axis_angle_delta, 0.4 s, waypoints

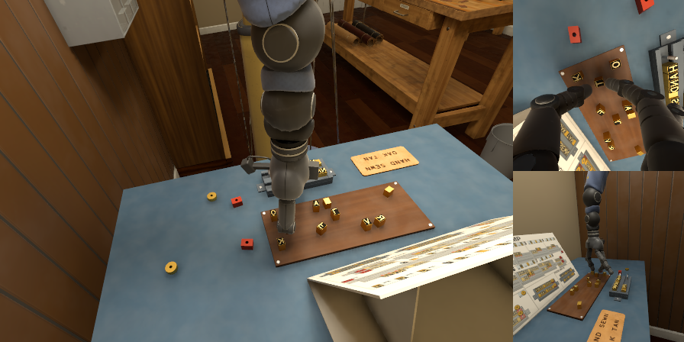R 240 -837 61, 0 1 -100, -17 99 1, 73, tips 0 -22 176, 15 21 178, -15 125 156. Base. Camera 353 -1179 528, -34 65 -68, 92 38 -10

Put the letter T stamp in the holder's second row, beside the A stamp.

position: 0.1 0.1 -2.2; rotation: 0.03 0.03 -1.00 2.0; gripper: 7.3; thumb: 0.0 0.0 0.0; index: 0.0 0.0 0.0; middle: 0.0 0.1 -0.1
base: 0.0 0.0 0.0
